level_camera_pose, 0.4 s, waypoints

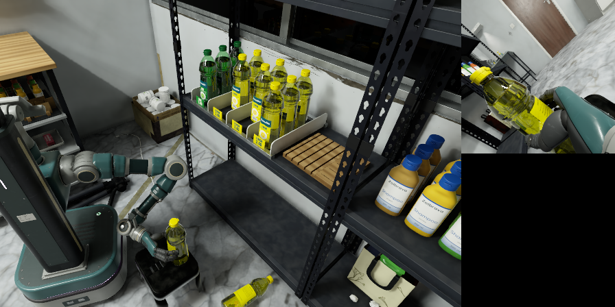R -213 1038 667, 98 14 17, 17 0 -98, 64, tips 15 9 125, 20 87 125, 4 88 125, -13 89 122, -27 88 109. Base. Camera 1360, 1 64 77, 100 -1 0
R447760417598514517517500402064t500500500i500500500m500500500r500500500l500500500 B500500500

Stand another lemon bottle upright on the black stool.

R447761417598514517517500402050t504520498i500490500m500494500r500498500
